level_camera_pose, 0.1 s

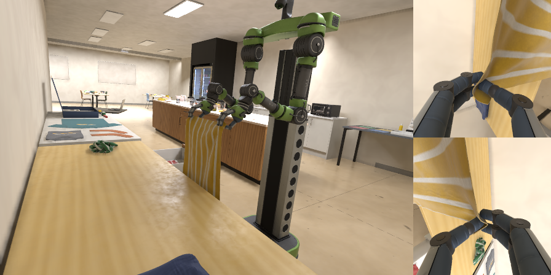R -81 166 1360, -73 49 -47, -42 -87 -26, 0, tips 0 -5 142, 12 5 145, -12 3 144. L 82 166 1102, -73 49 -47, 42 87 26, 0, tips 0 3 141, 12 -4 144, -12 -6 144. Base. Camera 1309, 2 21 98, 100 -7 0
R480542590427549453458413474000t500500500i500500500m500500500 L521542525427549453542587526000t500500500i500500500m500500500 B500500500

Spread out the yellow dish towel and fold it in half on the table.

R480558590436565459445424465000t500519488i500483491m500487493 L521558525436565460555576535000t500484490i500514492m500514493
